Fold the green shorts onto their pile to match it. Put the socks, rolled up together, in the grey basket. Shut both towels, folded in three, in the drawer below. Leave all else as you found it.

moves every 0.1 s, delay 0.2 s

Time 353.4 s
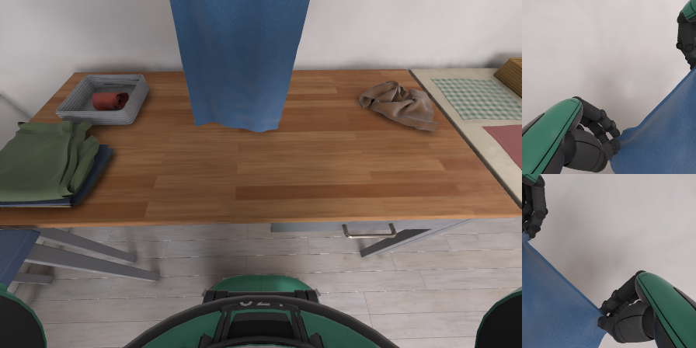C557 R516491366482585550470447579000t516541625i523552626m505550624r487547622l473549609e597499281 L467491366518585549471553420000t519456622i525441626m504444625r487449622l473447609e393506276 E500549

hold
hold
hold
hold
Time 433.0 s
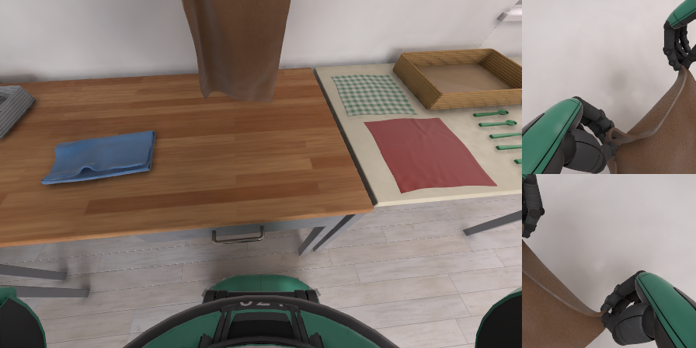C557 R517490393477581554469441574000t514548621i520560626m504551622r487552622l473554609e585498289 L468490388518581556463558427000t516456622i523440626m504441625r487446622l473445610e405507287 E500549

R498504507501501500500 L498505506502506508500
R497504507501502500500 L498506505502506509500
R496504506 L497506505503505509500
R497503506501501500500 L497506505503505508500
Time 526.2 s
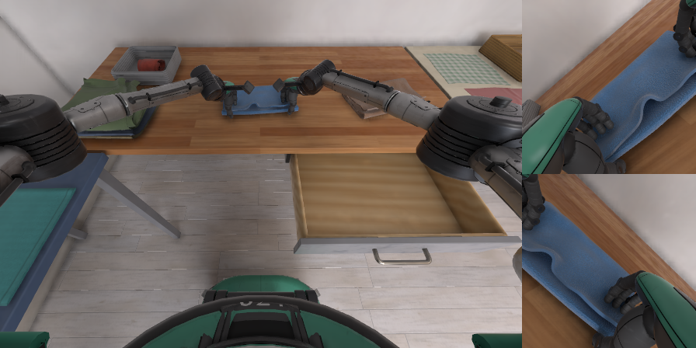C557 R522610400493599513473486595038t515524623i521576625m504577624r488574622l473576609e573548298 L475612394505599514492514401038t516476624i521424625m504423624r487425622l473424609e421546296 E500549

R501503499501500500500t500509498i500491498m500492499r500494500l500494500 L499503498t500492499i500509499m500507500r500506500l500506500
R501504499501500501500t499500501i500495499m500495500r500494500l500494500 L499503499501500500500t499498500m500506500r500506500l500506500
R501504499501500501500t499497502i500496500l500495500 L499504499501500500500t499500501m500505500r500505500l500505500
R501504499502500500500t499495502i500498500r500496500l500496500 L499504499502499500500t499503501i500504500m500504500r500505500l500505500
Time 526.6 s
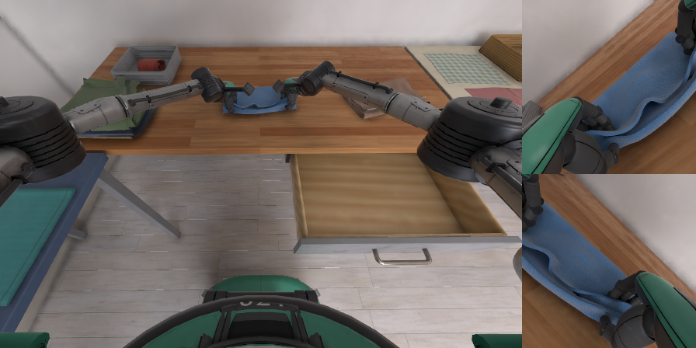C557 R521610400493599515473484595012t517541619i521566624m504570624r488569622l473571609e573548298 L475612394505599516492517402015t517461620i521433624m504429624r487430622l473428609e420547296 E500549

R501504499502500500500i500497500m500497500l500497500 L499504499502499500500t499502501
R501504499t499498501i500498500r500497500 L499505499502500500500t499502501m500503500r500503500l500503500
R501504499502500501500t500504499i499495499m500496500 L499505499502500500500t499496500i500505499m500504500r500503500
R501504499503501501500t500508498i499494499m500496500l500499500 L499505499502500500500
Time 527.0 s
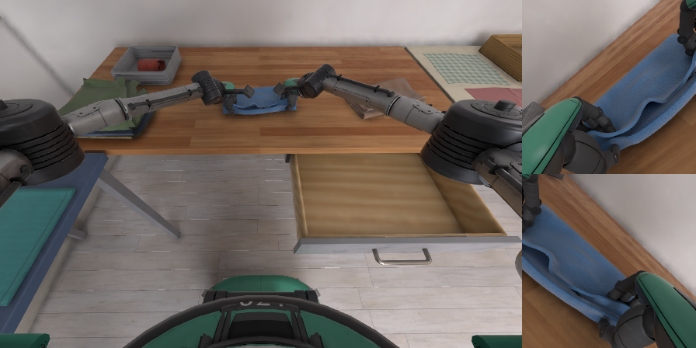C557 R521610400492598518473480594015t516537621i521565624m504567624r488565622l473566609e575549297 L475612394505598520493520402014t517463621i521435625m504432624r487435622l473434609e419547295 E500549

R501505499502501500500t501515495i499490498m500494499r500498500l500498500 L499504499502500500500t500489497i499509498m500506499r500503499l500502500
R501505499502500500500t501514495m500494499r500497500 L499504499503500500500t500490496m500506498r500503499l500502500
R501505499503500501500t501518492i500487496m500492498l500498500 L499505499503499500500t500486494i499512497m500508498r500504500l500503500
R502505498503500501500t501517493m500492498r500497500l500498500 L499505499503499500500t501488495
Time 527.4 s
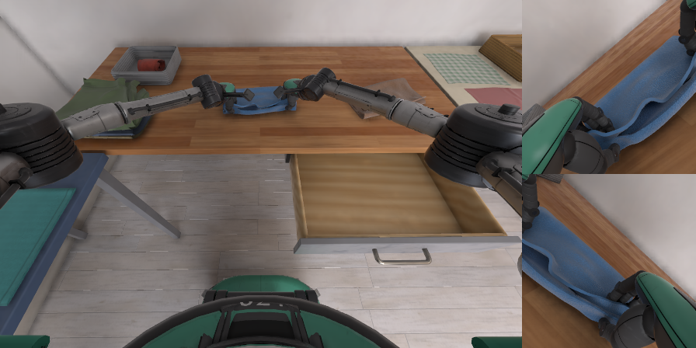C557 R521610400491597522474476594010t517539621i520563624m504566624r488563622l473564609e576549297 L475612394506597524492524403010t517461622i521437625m504434625r487437622l473436609e418548295 E500549

R502505499502500501500t502520491i500485495m501491497l500498500 L499505499502500500500t502481492i500515495m501509498
Rr500497499l500498500 Lt502481491r501503499l500501500
Rt501521490i499483494m501491497r500497499l500498500 Lt502479490i500517494m501509497l500502500
Rm500491497l500498500 Lt502478489i499518493m500510496r500503499
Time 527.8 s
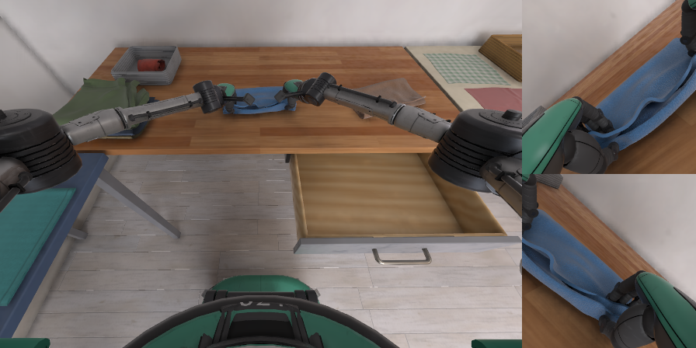C557 R521610400489596527474471592006t517542621i521562625m504563625r488561622l473562609e578551295 L475612394506596529493529405006t517459621i521438625m504437625r487440622l473439609e417550294 E500549

Rm500491497r500497500 L499506500r500503500l500502500
Rt501522489i499482494m500491497l500499500
Rr500497500l500499500 L499505499t502478489
R501506500m500490497
Rt502523489i500482493r500497499l500499500 Lm500510497
Ri500481493l500499500 Lt502478489i499519494r500503499l500501500
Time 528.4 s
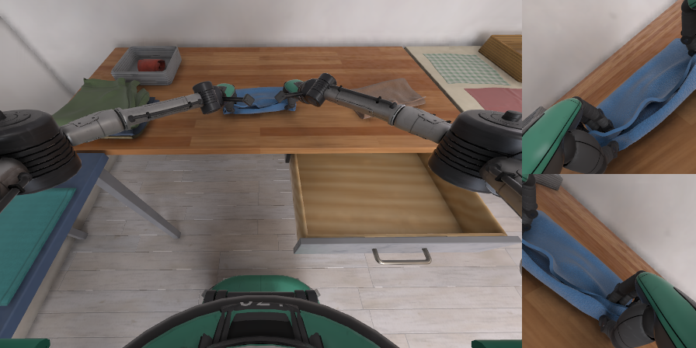C557 R521610400488596527474471592005t517542621i520562625m504562625r488559622l473559609e579551295 L475612394506595529492530405005t517457621i521438625m504437625r487442622l472442609e417550294 E500549

Rm501490496r500497499l500499500 Li499519493
Rt502524488l500499500 L499506500t502477489m501511496
Rl500499500 Lt502476488i499520493r500503499l500501500
Rr500497500
R502504500 L499504499l500501500
R502502499 L499503499m500511496r500503500l500501500
R501500499 L499500499
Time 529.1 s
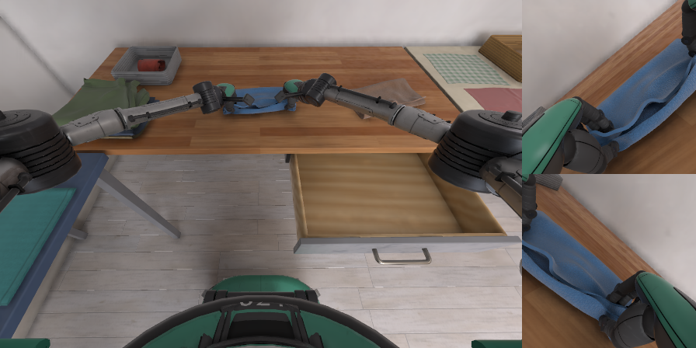C557 R521610400488595527474471592004t517542622i520562625m504561625r487557622l473557609e579551296 L475612394506595529493530405004t517458622i521439626m504438625r487444622l472443609e417550294 E500549

R501496498m501490496 L499496498t502475488i498520492m500512496l500501500
R501492497500501499500i500480493 L499493497t502475487
R501489497l500499500 L499490496i499521492m501511495l500501500
R501488497m500490496r500498499 L499488496499500500500t503474487r501502500l500501500
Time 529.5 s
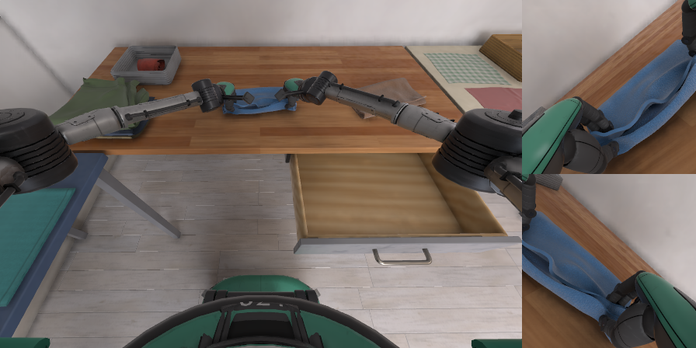C557 R521608398489596527475471592004t517542622i521562626m504560625r487556622l473557609e580550295 L475610393506596529492529405003t516457622i519439626m503440626r487446622l472444609e416549293 E500549

R500488496499500500500t501525487 L500487496
R500488495498500500500i498480492r500498499l500499500 L500488496499500500500m501511495l500501500
R500489495m500490496 L500489496i499521491
R501489495499501499500 L500489496499501500500
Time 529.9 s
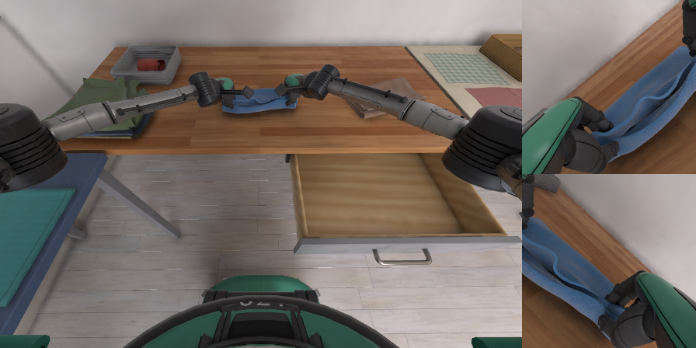C557 R521603397490596526475472593004t518542622i522561626m504560625r487555622l473556609e582549294 L475606391506596528492528404002t517457622i521440626m504440626r488447622l472445609e414547293 E500549

R500489494 L501489495498501500500t502473486
R500489494499501500500t502526487i500479492 L500489494m501511495
R501490493r501498500 L501489493
R501490493499500500500 L500490494499500500500r500501499
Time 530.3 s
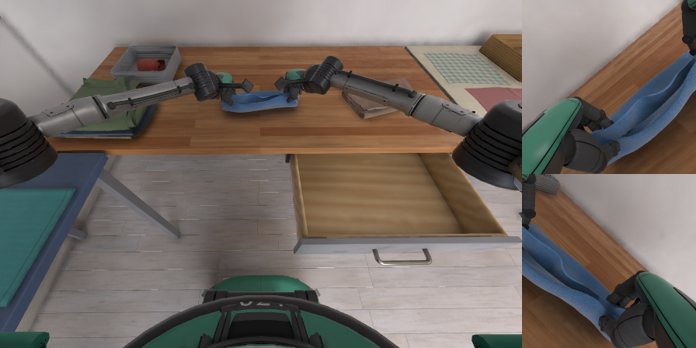C557 R522598394491596525476474593004t517542622i519561626m504559625r487555622l473555609e585546294 L475600389506596526492526404002t518458622i524441626m504441626r488447622l472446609e411545292 E500549

R501491494m501490496l500499500 L501492495e497492500
R500493496 L500494496
R500496497 L500496497
R500498498
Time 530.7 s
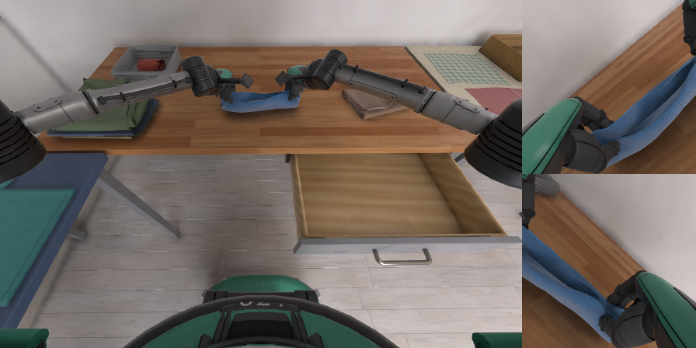C557 R522595392491597524476474594003t517542622i519561626m504559625r488554622l472555609e588545293 L475597387506597525492526404002t518457622i524441626m504441626r488448621l472446609e409542292 E500549

R500499499499500500500 Ll500501500
L500499500
hold
hold
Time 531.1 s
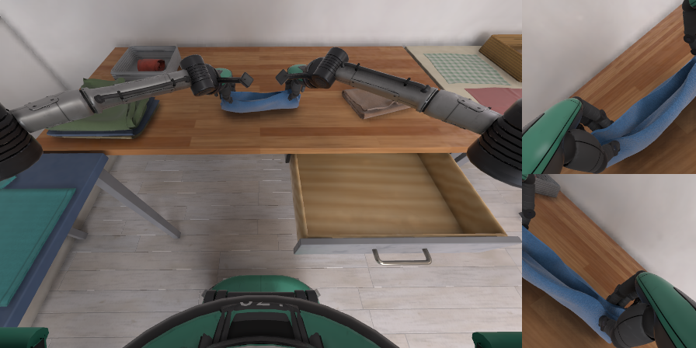C557 R522594392491597523476475594003t517542622i519561626m504559625r488554622l473554609e588545293 L475597386506597525492525404002t518457622i524441626m504441626r488448621l472446609e409542292 E500549

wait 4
R500497497500501500500 L500497497500501500500
R500494495 L501494495
R501490492 L501490492499501500500
R501488488499501500500t503527487e509492497 L501488490
